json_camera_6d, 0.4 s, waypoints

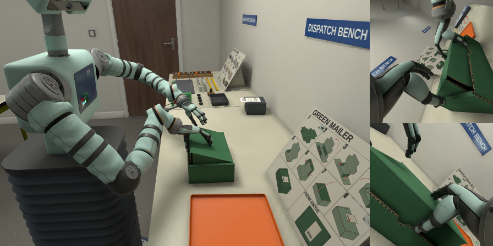R 54 90 977, 34 85 40, 94 -31 -13, 76, tips 13 -5 104, 17 84 106, 4 84 105. L 63 2 1099, 51 86 9, -42 16 90, 58, tips 12 -4 105, 18 -74 105, 3 -74 105. Base. Camera 585, -5 -91 -41
{"right": {"position": [0.054, 0.090, 0.977], "rotation": [-0.010, -0.418, 0.908, 0.941, -0.311, -0.132], "gripper": 0.076, "thumb": [0.013, -0.005, 0.104], "index": [0.017, 0.084, 0.106], "middle": [0.004, 0.084, 0.105]}, "left": {"position": [0.063, 0.002, 1.099], "rotation": [-0.754, 0.490, -0.437, -0.418, 0.156, 0.895], "gripper": 0.058, "thumb": [0.012, -0.004, 0.105], "index": [0.018, -0.074, 0.105], "middle": [0.003, -0.074, 0.105]}, "base": [0.000, 0.000, 0.000]}

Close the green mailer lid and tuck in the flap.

{"right": {"position": [0.043, 0.099, 0.981], "rotation": [-0.009, -0.414, 0.910, 0.968, -0.234, -0.097], "gripper": 0.081, "thumb": [0.013, -0.017, 0.100], "index": [0.018, 0.098, 0.099], "middle": [0.004, 0.098, 0.101]}, "left": {"position": [0.060, -0.028, 1.122], "rotation": [-0.755, 0.490, -0.437, -0.418, 0.154, 0.895], "gripper": 0.035, "thumb": [0.012, -0.015, 0.105], "index": [0.018, -0.061, 0.105], "middle": [0.003, -0.061, 0.105]}, "base": [0.000, 0.000, 0.000]}
